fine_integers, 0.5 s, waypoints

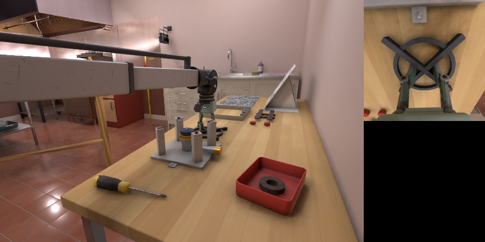R 1035 -226 17, 0 0 -100, 1 100 0, 40. Base. Camera 239 -508 311, 85 44 -28, 44 -90 -4
103534,-22627,1664,188,31392,-41,4038,0,0,0

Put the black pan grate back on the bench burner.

103128,-22640,8430,192,31392,-41,3056,0,17,0
